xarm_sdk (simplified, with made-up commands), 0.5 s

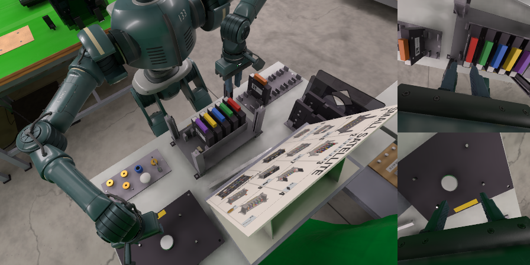R 544 -387 112, 0 0 -100, -27 -96 0, 62. L 335 96 212, 0 0 -100, 0 -100 0, 27. Base. Camera 731 -255 763, -49 23 -84, 57 81 -11
right.set_servo_cartesian([543.7, -387.1, 112.5, -180.0, 0.0, -15.4])
right.set_gripper_position(482)
left.set_servo_cartesian([334.6, 96.0, 212.3, 179.8, -0.2, -0.1])
left.set_gripper_position(205)
base.move(0.0, 0.0, 0.0)

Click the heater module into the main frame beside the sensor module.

right.set_servo_cartesian([543.7, -387.0, 112.5, -180.0, 0.0, -15.4])
left.set_servo_cartesian([315.3, 233.4, 182.2, 180.2, -0.1, -0.1])
